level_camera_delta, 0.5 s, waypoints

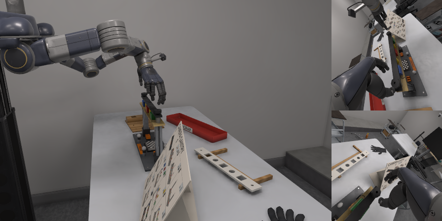R -44 272 1069, 0 100 0, 51 0 -86, 54, tips 15 12 124, 24 81 126, 6 81 125, -10 40 66, -21 39 60. L -126 271 1410, 0 100 0, -51 0 86, 54, tips 15 -12 124, 24 -81 126, 6 -81 125, -10 -40 66, -21 -39 60. Base. Camera 1340, -1 29 96, 100 2 0

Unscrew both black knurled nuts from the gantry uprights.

R498536510500499500488t500506500i500492500m500493500r500500500l500500500 L496536510500500500488t500494500i500508500m500507500r500500500l500500500 B500500500
